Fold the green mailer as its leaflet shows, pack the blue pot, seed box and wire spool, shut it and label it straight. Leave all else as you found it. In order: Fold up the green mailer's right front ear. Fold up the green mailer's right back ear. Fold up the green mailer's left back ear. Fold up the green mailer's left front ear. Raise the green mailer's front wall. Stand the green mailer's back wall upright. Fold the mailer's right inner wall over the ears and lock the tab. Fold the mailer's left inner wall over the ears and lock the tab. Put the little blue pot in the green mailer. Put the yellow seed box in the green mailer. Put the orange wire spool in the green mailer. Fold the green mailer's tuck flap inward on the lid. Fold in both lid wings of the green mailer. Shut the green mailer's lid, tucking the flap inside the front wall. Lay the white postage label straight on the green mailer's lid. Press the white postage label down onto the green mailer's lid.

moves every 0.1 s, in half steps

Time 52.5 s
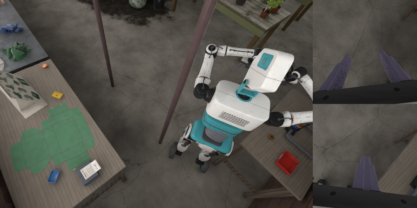C559 R755747462512593536595500470000e784706376 L703747494521593531582500443072e618702491

B514500521
B516501524
R498500501 L498500501 B518501528
R499500502 B521501532
B524500535
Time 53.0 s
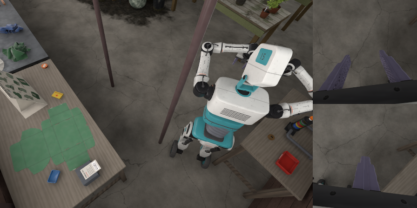C559 R750747481508593537598500479000e787706399 L695747508518593533588500452072e611702496

B526501538
B528501542
R498500501 L498500501 B530501546
B532501549
B535502552
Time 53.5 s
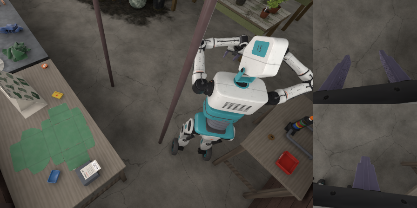C559 R739747509503593537600500494000e788706437 L681747527513593535594500465072e597702504

B537502555
B538502558
R498500501 L498500501 B540502561
B542503564
B544503566
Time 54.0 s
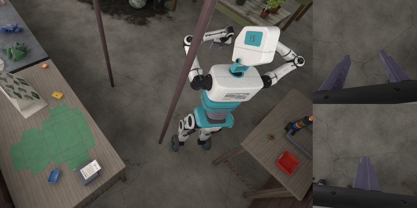C559 R712747550493593537598500519000e778706489 L651747554504593537599500489072e577702510

B546503568
B547503570
B548503573
B549503575
B551504577
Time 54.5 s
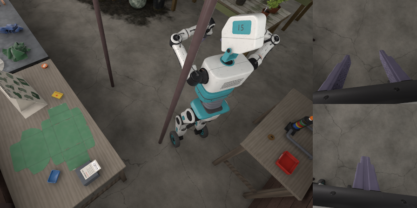C559 R676747584484593534590500543000e751706546 L616747572495593537599500514072e553702512

B552504578
B553504580
B554504581
B555504582
B555504583
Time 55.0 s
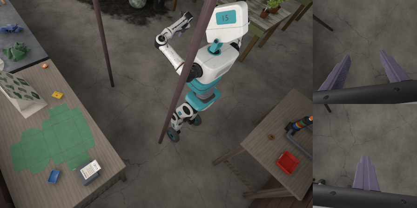C559 R614747613474593527571500570000e704706599 L562747582483593533588500547072e525702505

B555504584
R498498499 B556505585
B557505586
L498500499 B557504586
B557504585
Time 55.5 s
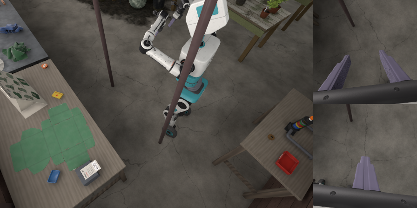C559 R549747620467593517544500590000e638706636 L509747574473593525568500573072e500702489

B557505585
B556505585
R499500498 B556504585
B556504585
B555504584
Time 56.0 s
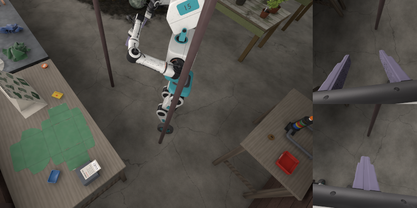C559 R485747606463593505512500599000e563706650 L462747549466593515541500591072e481702466

B555504583
B554504582
B553504580
B552504579
B552504577
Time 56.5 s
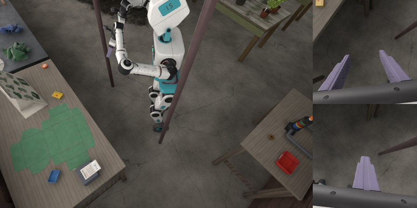C559 R431747573463593493481500598000e492706640 L428747512463593504510500599072e471702439

B550504576
B549503574
B547503572
B546503569
B545503567
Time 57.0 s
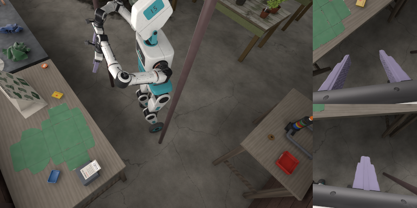C559 R394747531467593483454500589000e434706612 L408747471463593493482500598072e470702413

B543502564
B541502562
L501500502 B539502559
B537502556
B535502553
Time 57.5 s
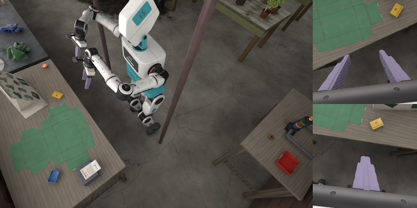C559 R373747488472593476434500576000e393706577 L400747434466593485459500591072e474702392

R501500502 B534502550
B532501547
B529501544
B526501541
B524501537
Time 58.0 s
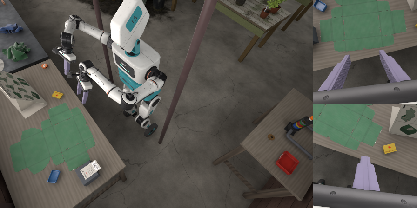C559 R364747454476593471422500563000e368706544 L400747405469593479444500583072e481702377

B522501533
B520500529
R501498502 B517500526
B515500523
L501498502 B512500519
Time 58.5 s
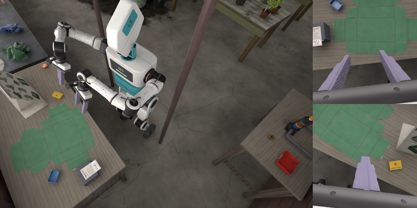C559 R361747434479593469416500554000e355706522 L403747389472593476436500576072e486702369

R499500502 L499500502 B510500514
R499500502 B507500510
B505500507
hold
hold
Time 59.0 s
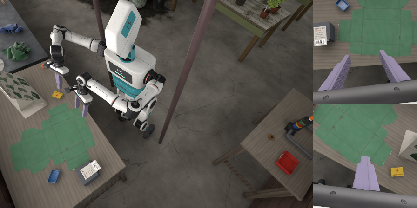C559 R361747425481593468414500550000e352706515 L404747382473593475432500574072e488702367

hold
hold
hold
hold
B504500493
B511500480
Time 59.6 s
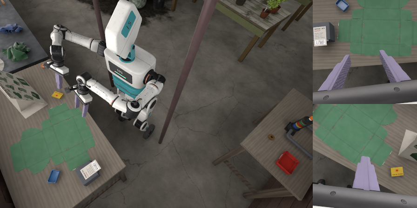C559 R361747425481593468414500551000e352706516 L404747382473593475432500574072e487702366

B520499464
R496502499 L496502499 B527499450
R496502501 B533498440
B536498435
L498500501 B536498433
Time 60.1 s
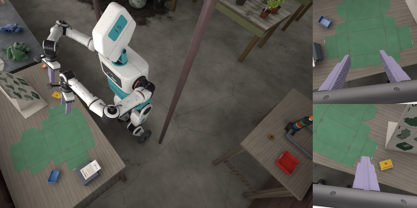C559 R343747439475593472426500567000e352706529 L376747388468593481448500586072e455702356

B534498436
R501500502 B531498444
B525499455
B517499469
R504498499 B507500485
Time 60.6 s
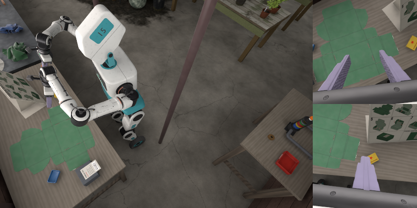C559 R327747456470593478440500580000e354706542 L350747399465593487466500594072e422702352

R503498497 L504498499
hold
hold
hold
hold
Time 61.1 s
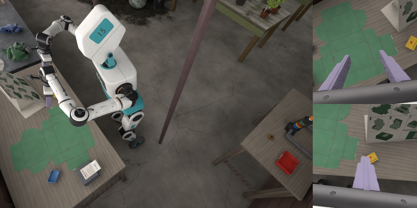C559 R328747456470593478441500580000e354706542 L350747400465593487467500594072e421702352

hold
R509524494499518496500 L505508486500516500506
R515550488497536490500 L509516473500534500515
R521568480499546488500 L514522459500548500500
R525576479498554486500 L517526456500556500524
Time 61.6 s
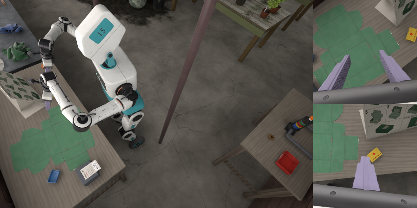C559 R331756453471594484461503592000e352707538 L352750394463593496489500599072e427707344

R525578479496556485500 L518528453500558500500
R526580481496556485500 L518528453500560500512
R528580480496558485500e480510456 L518528453500560500500
R527578478496558486500e480510451 L520532453500560500509
R527578478498556486500 L520540453500560500500
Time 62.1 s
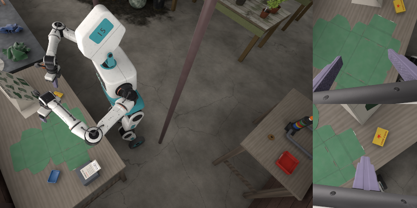C559 R338778448479598495515508599000e345710525 L357758381466593517544500590114e440718331

R527580476496556485500 L520554453498558499508
R527580476496558485500 L520570453498556501500
R529578478496558485500 L519586457500550500504e526542489
R529578476496556486500 L514596469500538500500e521538492
R527576476496556486500e492538471 L509602481498526501500
